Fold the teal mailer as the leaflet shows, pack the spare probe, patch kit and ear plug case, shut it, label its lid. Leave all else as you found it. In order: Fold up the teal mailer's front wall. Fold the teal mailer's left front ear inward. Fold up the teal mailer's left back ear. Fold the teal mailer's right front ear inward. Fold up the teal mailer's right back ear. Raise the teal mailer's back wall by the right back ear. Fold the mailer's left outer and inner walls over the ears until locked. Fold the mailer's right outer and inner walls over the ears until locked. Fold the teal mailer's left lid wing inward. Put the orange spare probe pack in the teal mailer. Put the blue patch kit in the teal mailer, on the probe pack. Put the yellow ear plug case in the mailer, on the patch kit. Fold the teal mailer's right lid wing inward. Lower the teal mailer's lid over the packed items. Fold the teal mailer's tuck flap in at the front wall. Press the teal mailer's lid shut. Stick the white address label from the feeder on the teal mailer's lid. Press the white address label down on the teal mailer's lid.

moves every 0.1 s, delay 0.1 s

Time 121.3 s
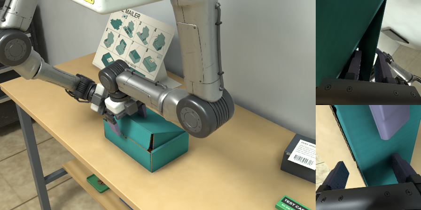C533 R478669489516598513575479563094e526615424 L473667507583517447532408521034e397601487

L487498508
L483497511
L481495512
L479494514
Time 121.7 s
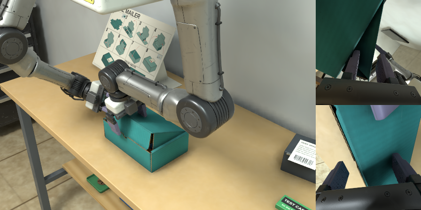C533 R478669489517598513575479563094e526615424 L468666510583517447532408521037e394600489

L475493516
L478493514
L488497508
hold
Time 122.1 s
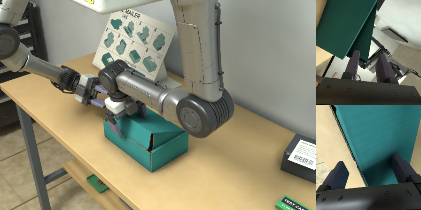C533 R478669489517598513575479563094e526615424 L459664516583517447532408521037e388598492

L500500500
hold
R500502499 L500500500503503500500
R502504499500498501500 L500499501511512500500
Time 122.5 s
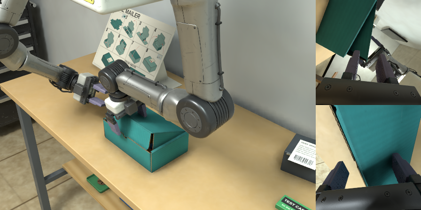C533 R478669489517598513575479563094e526615424 L457663517583517447532408521037e388598493

R503508498500497501500 L499498502518519499497
R502510497 L499497504520521498500
R499512497 L499498503519521498500
R498512497 L499498504519521498500
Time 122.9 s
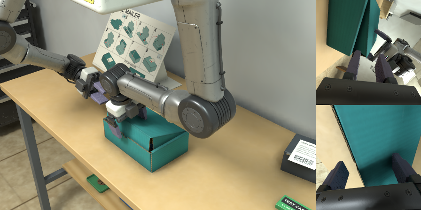C533 R478672488516598514573479565094e527615423 L457663518567531433531406487034e384598500

R499511498 L499498504520521498497
R500510498 L499498505520521498500
R500509499 L499498505520521499500e495499518
R500509499 L499498506520521499500e496499517
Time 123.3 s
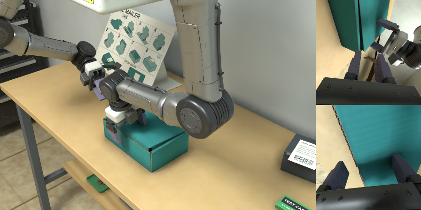C533 R478677488516598514573479565094e526615423 L456662520545551427518414452031e381597509

R500507500 L499498506520522498497
R500504500 L499498506520522498500
L500498507519521498500
L499498507519521499500
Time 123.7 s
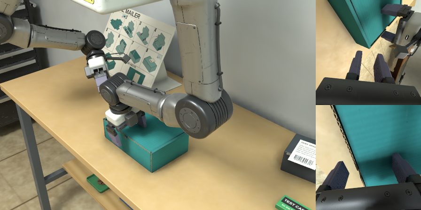C533 R478679488516598514573479565094e525615423 L456661523524571434495433426028e379596517

L499498507520521499497
L500497508520521498500e498498512
L500497509520521498500
L500497508520521498500
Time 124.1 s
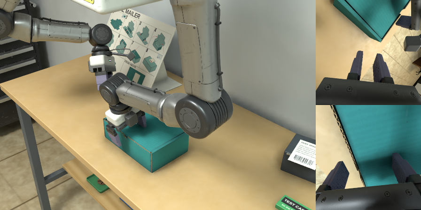C533 R478679488516598514573478565094e525615423 L456660526509586451471455416025e378595524

L501497508520521498496
L501497509519520499500
L501497509519520499500
L501496509520521498500
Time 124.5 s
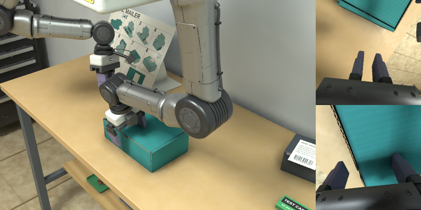C533 R478679488516598514573478565094e525615423 L456659529500597477443481420021e377594530

L501496507517518498500
L501498504509510499500
hold
hold
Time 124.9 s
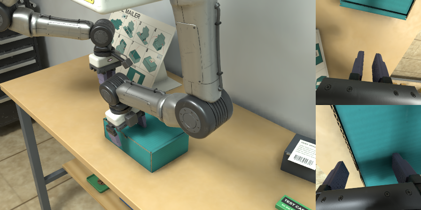C533 R478679488516598514573478565094e525615423 L457657533500600500425500434021e377593534

R501482500
R504464498500500500500
R519463492501499499500
R537472486503498497500e535490481
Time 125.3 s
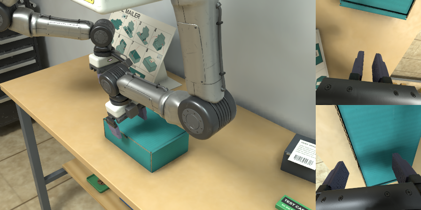C533 R479669487516598515573478565094e527615422 L456657533500600500425500434021e377593534

R552483481504497496500e545485475
R557492478504497496500e548479469 L503500499
R559495477505497496500e547474466 L514502494
R560496477505497495500e544470466 L527505489
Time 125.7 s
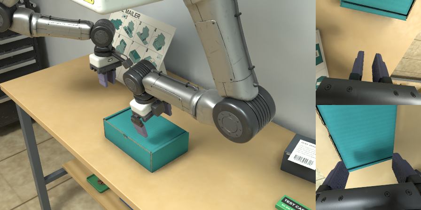C533 R501662478520596521569471566094e544609411 L457657532500600500425500434021e377594534

R560496476505497495500e540466466 L533506486
R558496477505497496500e536463466 L533506486
R558496477505497496500e532461466 L533506486
R560496477505497495500e528459468 L531505487
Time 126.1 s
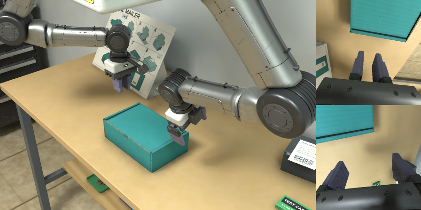C533 R523661469525593528564462567094e562594396 L470660527500600500425500434021e389603528

R559495477505497495500e524458469 L519503492
R558495477505497496500e519458471
R557496478505497496500e515460473
R558496477505496496500e511462476
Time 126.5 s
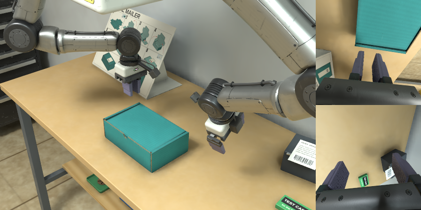C533 R552659457530588537557452566094e572576382 L478661523500600500425500434021e397607525

R559496477505496496500e508464479
R558495477505497495500e505468482
R558495477505497495500 L500500500
R558496477505497496500
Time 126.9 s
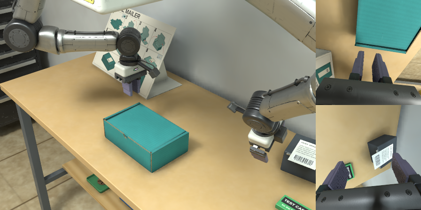C533 R575657448533583545551444566094e576560373 L478661523500600500425500434021e397607525

R558496477505497496500
R554496478505497496500
R532497486
R510499495
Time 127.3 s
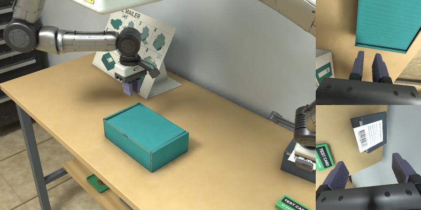C533 R602655437536577553544436563094e575552367 L478661523500600500425500434021e397607525

hold
hold
R500500500
hold
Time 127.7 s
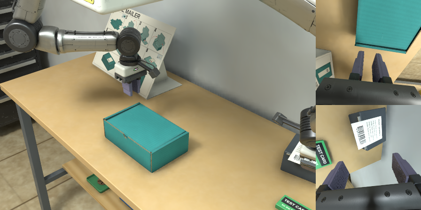C533 R602655436536577553544436563094e575552367 L478661523500600500425500434021e397607525

R499503501503500498486
R497509502508500494500
R495514502511500492472
R494517503513501491500e484528501
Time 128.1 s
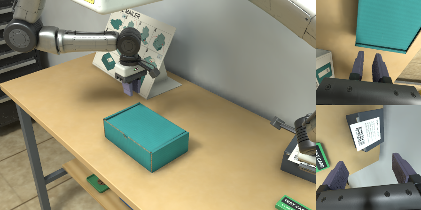C533 R602657437540570558540429558094e573555366 L478661523500600500425500434021e397607525

R494517503515501489460
R493518504517501489460
R492519503517500489460
R493518504517500489460
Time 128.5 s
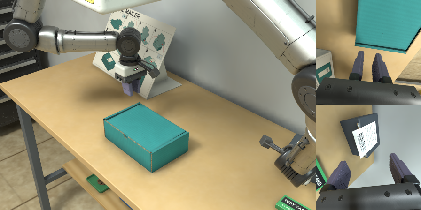C533 R600664438550551570530414542083e566569368 L478661523500600500425500434021e397607525

R493518503516501489460
R495518505515501489461
R498516509514501490500
R504510515509500494500
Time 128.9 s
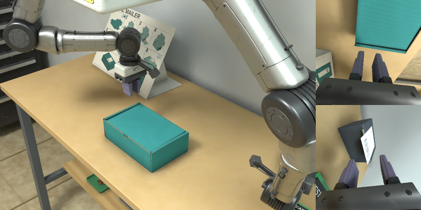C533 R597673440557521579512402517043e558585377 L478661523500600500425500434021e397607525

R510504517503500498500
R514501517
R513501517500501500474
R507501512
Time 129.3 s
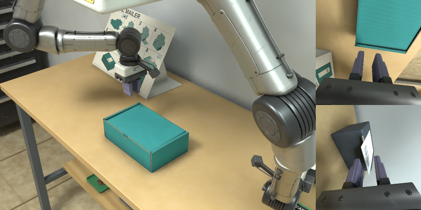C533 R600675446558514580508401511026e557592386 L478661523500600500425500434021e397607525

R503500504500500500500
hold
hold
hold
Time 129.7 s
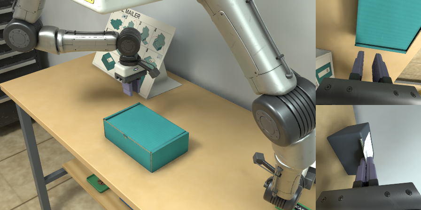C533 R602675450558514580508401511000e558593388 L478661523500600500425500434021e397607525

R498492497499500500500
R496483494
R494479491499500501500
R494477493498500501500
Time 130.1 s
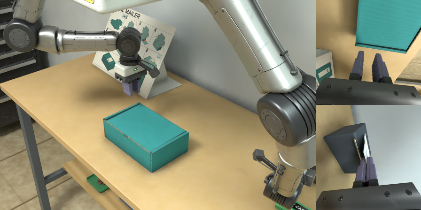C533 R601670448558515580508401512000e559590384 L478661523500600500425500434021e397607525

R492472496497500502500
R485469498497500503500
R470479505498501502500
R455491514499502500500
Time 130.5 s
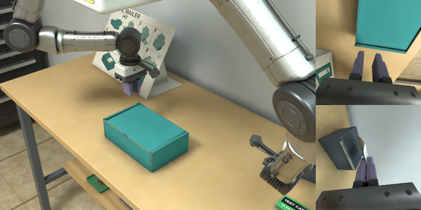C533 R596658446558520579512402516000e561579372 L478661523500600500425500434021e397607525

R448499520500503500500
R448501520501503500500
R448501519501502500500
R448501519500502500500e478520505
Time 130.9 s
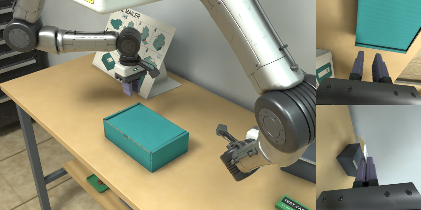C533 R574658455561521576513402516000e553582370 L478661523500600500425500434021e397607525

R448501520500503500500e476521507
R448501520500503500500
R447501520500503500500
R449501519500503500500
